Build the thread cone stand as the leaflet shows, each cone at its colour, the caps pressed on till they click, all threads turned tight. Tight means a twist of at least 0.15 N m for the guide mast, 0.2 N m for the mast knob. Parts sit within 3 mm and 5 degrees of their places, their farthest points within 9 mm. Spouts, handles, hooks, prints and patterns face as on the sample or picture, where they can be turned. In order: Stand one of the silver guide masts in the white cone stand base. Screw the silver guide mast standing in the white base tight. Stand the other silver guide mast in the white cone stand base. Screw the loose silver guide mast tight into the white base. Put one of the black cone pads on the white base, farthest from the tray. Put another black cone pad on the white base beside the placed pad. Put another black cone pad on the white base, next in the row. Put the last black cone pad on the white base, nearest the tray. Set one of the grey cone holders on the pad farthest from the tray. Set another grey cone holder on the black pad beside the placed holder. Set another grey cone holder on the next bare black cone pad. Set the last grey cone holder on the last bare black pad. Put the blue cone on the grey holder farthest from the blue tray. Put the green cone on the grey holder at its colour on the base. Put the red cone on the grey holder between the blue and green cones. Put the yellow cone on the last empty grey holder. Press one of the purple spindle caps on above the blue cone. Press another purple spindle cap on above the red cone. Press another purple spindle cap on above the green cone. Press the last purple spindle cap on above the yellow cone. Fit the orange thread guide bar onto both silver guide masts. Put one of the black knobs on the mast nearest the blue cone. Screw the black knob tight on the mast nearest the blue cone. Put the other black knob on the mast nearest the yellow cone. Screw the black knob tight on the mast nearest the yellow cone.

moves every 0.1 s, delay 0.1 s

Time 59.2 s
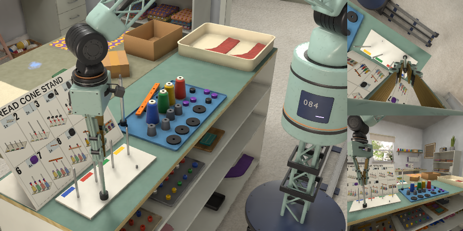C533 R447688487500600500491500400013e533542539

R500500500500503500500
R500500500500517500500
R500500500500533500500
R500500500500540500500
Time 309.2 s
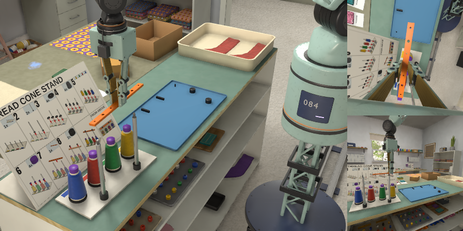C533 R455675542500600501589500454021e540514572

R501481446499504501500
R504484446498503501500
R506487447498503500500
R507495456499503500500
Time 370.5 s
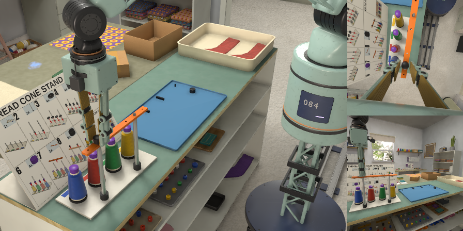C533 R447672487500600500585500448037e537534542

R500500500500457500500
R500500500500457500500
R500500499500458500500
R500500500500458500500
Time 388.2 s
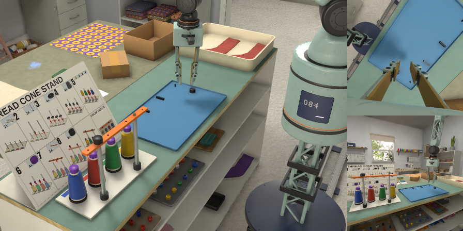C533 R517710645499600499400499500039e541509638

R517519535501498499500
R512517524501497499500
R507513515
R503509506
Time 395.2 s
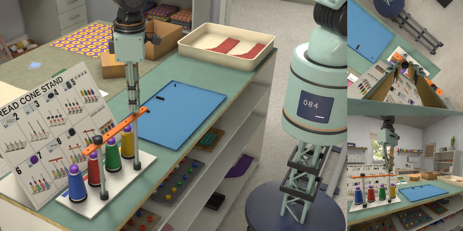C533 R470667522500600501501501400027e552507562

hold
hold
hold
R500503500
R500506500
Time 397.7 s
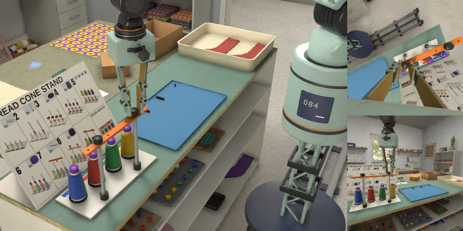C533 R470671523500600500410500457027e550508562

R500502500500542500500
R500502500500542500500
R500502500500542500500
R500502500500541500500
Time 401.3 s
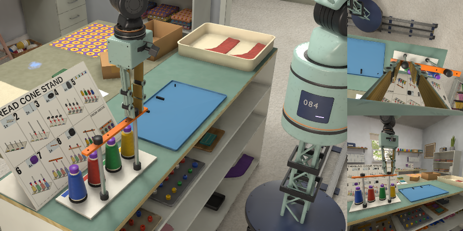C533 R470671523500600500458500409037e550509562

R500500500500457500500
R500500500500458500500
R500500500500458500500
R500500500500458500500
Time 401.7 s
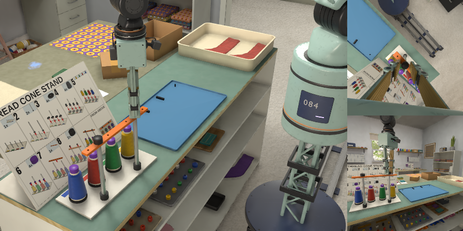C533 R470671523500600500519500402037e550509562

R500500500500458500500
R500500500500458500500
R500500500500457500500
R500500500500457500500
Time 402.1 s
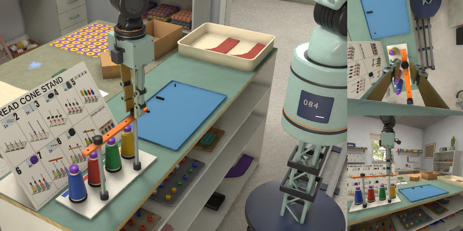C533 R470671523500600500573500431037e550509562

R500500500500458500500
R500500500500458500500
R500500500500458500500
R500500500500458500500
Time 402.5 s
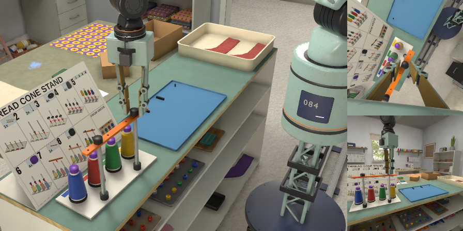C533 R470671523500600500598500479037e550509562

R500500500500458500500
R500500500500457500500
R500500500500457500500
R500500500500458500500
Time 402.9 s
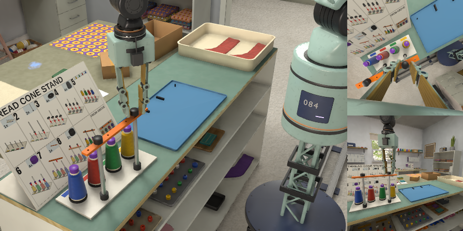C533 R470671523500600500592500540037e550509562

R500500500500458500500
R500500500500458500500
R500500500500458500500
R500500500500458500500
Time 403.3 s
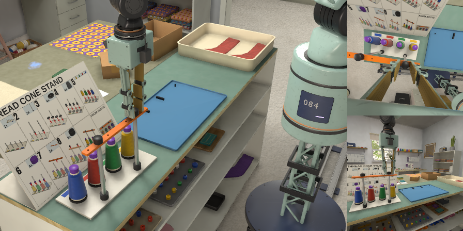C533 R470671523500600500551500586037e550509562

R500500500500461500500
R500500500500467500500
R500500500500476500500
R500500500500485500500
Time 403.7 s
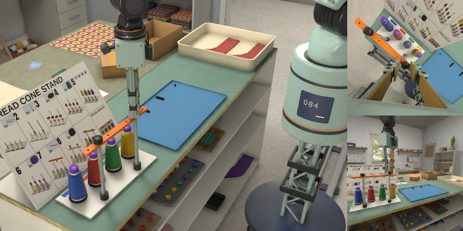C533 R470671522500600500490500600037e550509562

R500500500500492500500
hold
hold
R500500500500500500482
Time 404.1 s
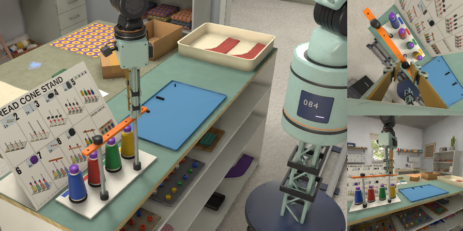C533 R470671522500600500475500597037e550509562

hold
hold
hold
hold
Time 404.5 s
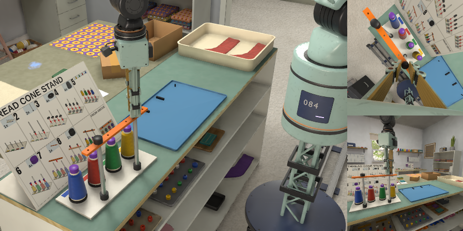C533 R470671523500600500475500597028e550509562

hold
hold
R500500500500511500490
R500500500500528500500
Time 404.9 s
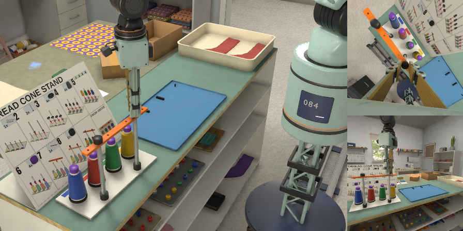C533 R470671523500600500476500597027e550509562

R500500500500539500500
R500500500500542500500
R500500500500542500500
R500500500500543500500
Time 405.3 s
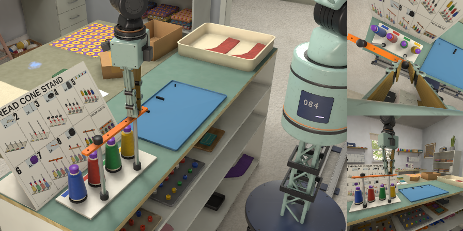C533 R470671523500600500531500595026e550509562

R500500500500543500500
R500500500500542500500
R500500500500542500500
R500500500500542500500
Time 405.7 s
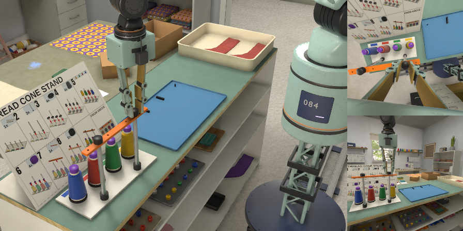C533 R470671523500600500581500559026e550509562

R500500500500542500500
R500500500500543500500
R500500500500543500500
R500500500500542500500
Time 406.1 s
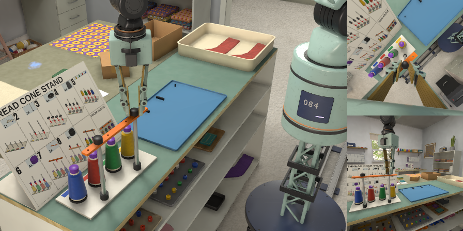C533 R470671523500600500600500501026e550509562

R500500500500542500500
R500500500500543500500
R500500500500542500500
R500500500500542500500
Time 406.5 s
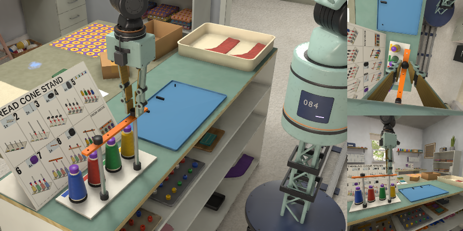C533 R470671523500600500582500443026e550509562

R500500500500542500500
R500500500500543500500
R500500500500543500500
R500500500500542500500
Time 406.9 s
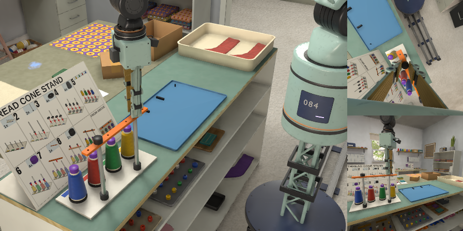C533 R470671523500600500533500406026e550509562

R500500500500542500500
R500500500500542500500
R500500500500543500500
R500500500500543500500
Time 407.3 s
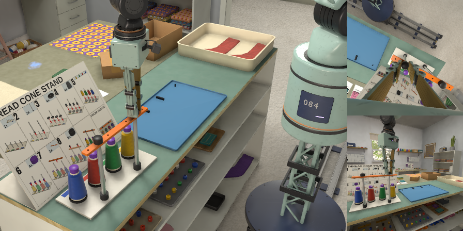C533 R470672523500600500472500404026e550509562

R500500500500542500500
R500500500500542500500
R500500500500542500500
R500500500500542500500
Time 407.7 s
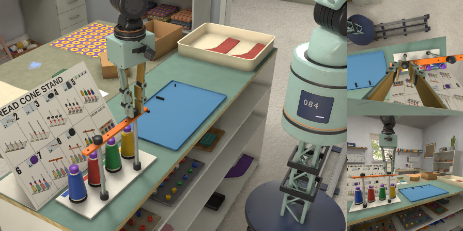C533 R470672523500600500422500438026e550509562

R500500500500543500500
R500500500500543500500
R500500500500542500500
R500500500500542500500
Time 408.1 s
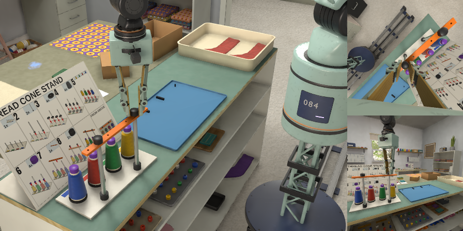C533 R470672523500600500400500495026e550509562

R500500500500543500500
R500500500500542500500
R500500500500538500500
R500500500500533500500
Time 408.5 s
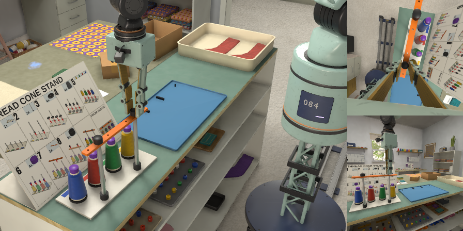C533 R470672523500600500416500554026e550509562

R500500500500524500500
R500500500500516500500
R500500500500508500500
R500500500500503500500
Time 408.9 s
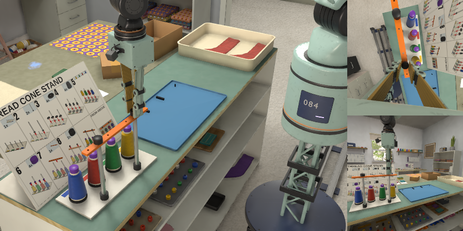C533 R470672523500600500437500577026e550509562

hold
hold
R500500500500500500510
hold
hold
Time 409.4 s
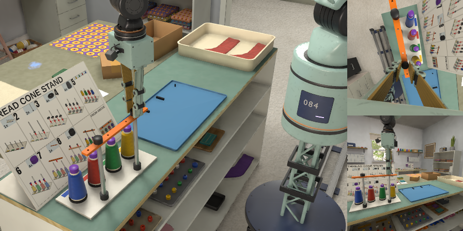C533 R470672523500600500438500578027e550509562

hold
R500500500500496500500
R500500500500481500500
R500500500500466500500
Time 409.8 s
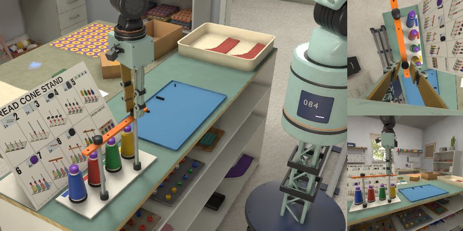C533 R470672523500600500434500575037e550509562

R500500500500459500500
R500500500500458500500
R500500500500457500500
R500500500500457500500
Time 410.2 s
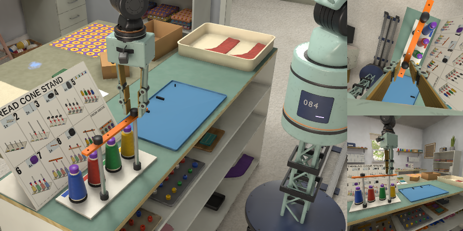C533 R470672523500600500403500525037e550509562

R500500500500458500500
R500500500500458500500
R500500500500458500500
R500500500500457500500
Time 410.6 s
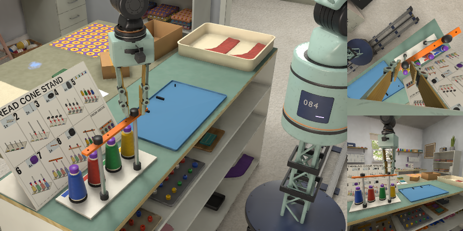C533 R470672523500600500407500464037e550509562

R500500500500457500500
R500500500500458500500
R500500500500458500500
R500500500500458500500
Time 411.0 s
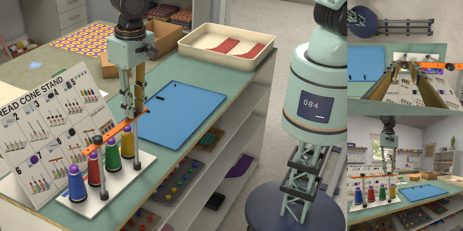C533 R470672523500600500445500416037e550509562

R500500500500458500500
R500500500500458500500
R500500500501458500500
R500500500501457500500
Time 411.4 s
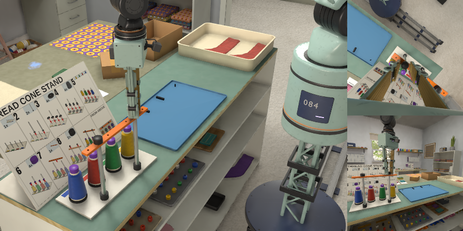C533 R470672523500600500504500400037e550509562

R500500500500457500500
R500500500500458500500
R500500500500458500500
R500500500500458500500
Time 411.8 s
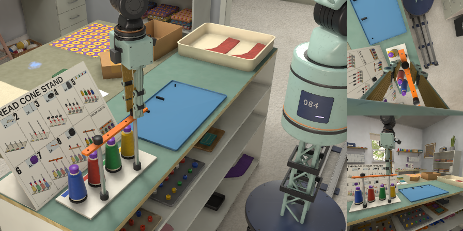C533 R470672523500600500555500416037e550509562

R500500500500458500500
R500500500500458500500
R500500500500457500500
R500500500500457500500
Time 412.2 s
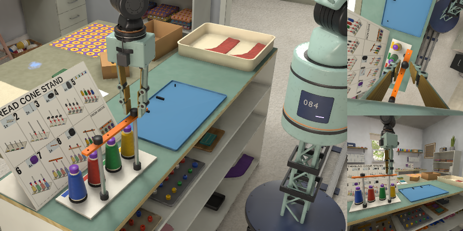C533 R470672522500600500596500471037e550509562

R500500500500458500500
R500500500500458500500
R500500500500458500500
R500500500500458500500
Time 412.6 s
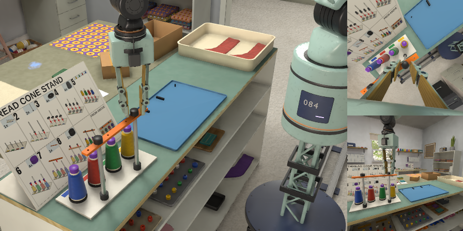C533 R470672522500600500597500525037e550509562

R500500500500458500500
R500500500500457500500
R500500500500457500500
R500500500500458500500
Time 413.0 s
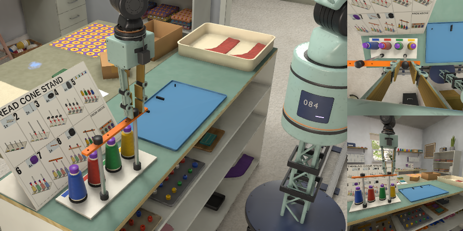C533 R470672522500600500558500582037e550509562

R500500500500458500500
R500500500500459500500
R500500500500464500500
R500500500500472500500
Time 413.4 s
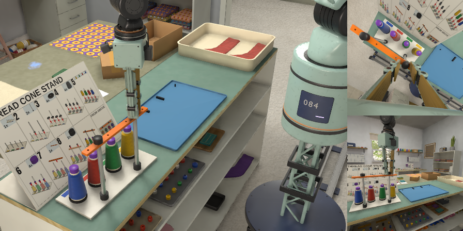C533 R470672522500600500501500600037e550509562

R500500500500481500500
R500500500500488500500
hold
hold
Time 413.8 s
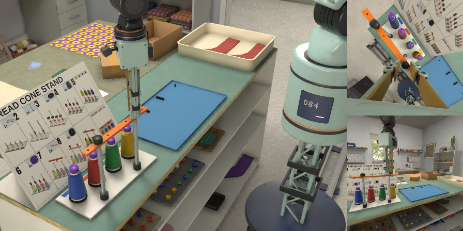C533 R470672522500600500476500597037e550509562

R500500500500500500483
hold
hold
hold
hold
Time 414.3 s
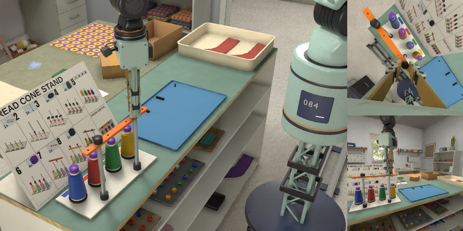C533 R470672522500600500475500597028e550509562

hold
hold
R500500500500511500490
R500500500500528500500
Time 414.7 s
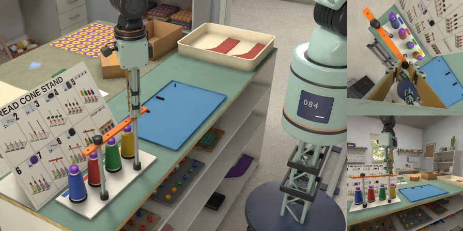C533 R470672523500600500475500597027e550509562

R500500500500539500500
R500500500500542500500
R500500500500542500500
R500500500500543500500
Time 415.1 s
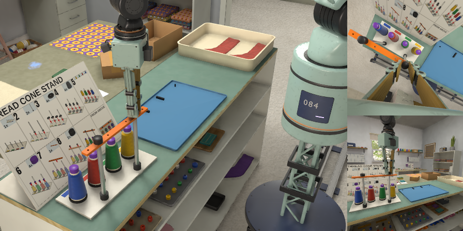C533 R470672523500600500524500597027e550509562

R500500500500543500500
R500500500500542500500
R500500500500542500500
R500500500500542500500
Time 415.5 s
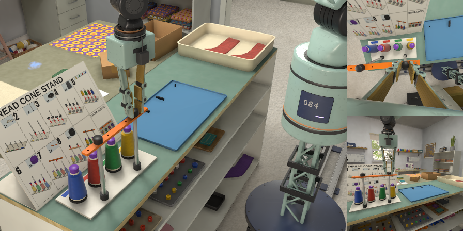C533 R470672523500600500576500565027e550509562

R500500500500542500500
R500500500500543500500
R500500500500543500500
R500500500500542500500
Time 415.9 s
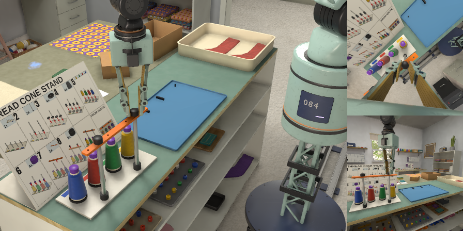C533 R470672523500600500600500509027e550509562

R500500500500542500500
R500500500500542500500
R500500500500543500500
R500500500500543500500
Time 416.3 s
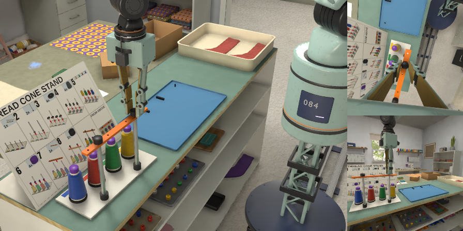C533 R470672523500600500590500456027e550509562

R500500500500542500500
R500500500500542500500
R500500500500542500500
R500500500500543500500
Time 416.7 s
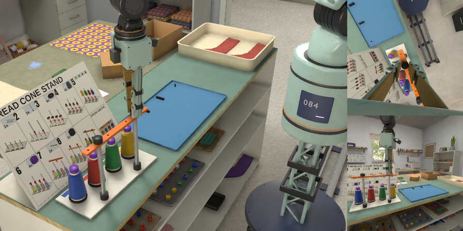C533 R470672523500600500547500412027e550509562

R500500500500543500500
R500500500500542500500
R500500500500542500500
R500500500500542500500
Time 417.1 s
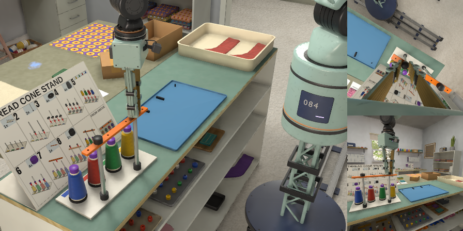C533 R470672523500600500479500402027e550509562

R500500500500542500500
R500500500500542500500
R500500500500543500500
R500500500500543500500
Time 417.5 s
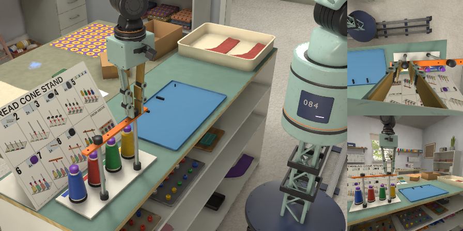C533 R470672523500600500427500432027e549509562

R500500500500543500500
R500500500500542500500
R500500500500542500500
R500500500500542500500
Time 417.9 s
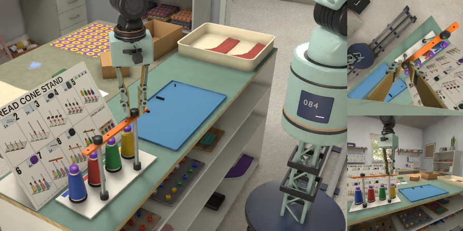C533 R470672523500600500401500488027e549509562

R500500500500542500500
R500500500500542500500
R500500500500539500500
R500500500500533500500
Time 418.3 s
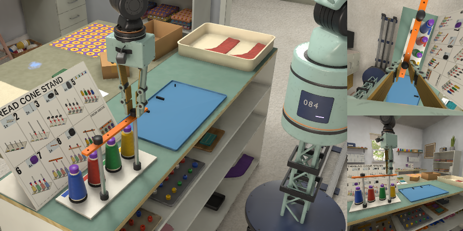C533 R470672523500600500412500548027e549509562

R500500500500524500500
R500500500500516500500
R500500500500508500500
R500500500500503500500
